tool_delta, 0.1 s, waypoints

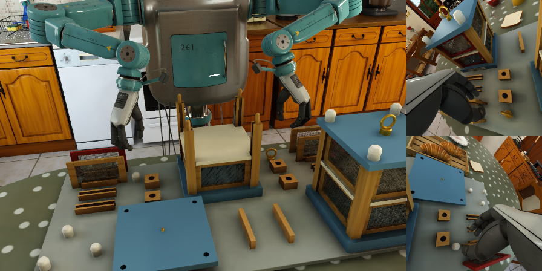R -198 430 772, 12 97 22, -51 25 -82, 33, tips 15 23 125, 21 73 126, 4 71 125. L 238 432 875, -16 98 13, -76 -20 62, 28, tips 15 -28 123, 21 -69 125, 4 -73 125. Base. Camera 591, -1 48 88, 100 3 0

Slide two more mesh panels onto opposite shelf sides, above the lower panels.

R467520497489494470495t500502499i500496499m500497500 L460485498509495531494t501497499i500505499m500505500 B501500500
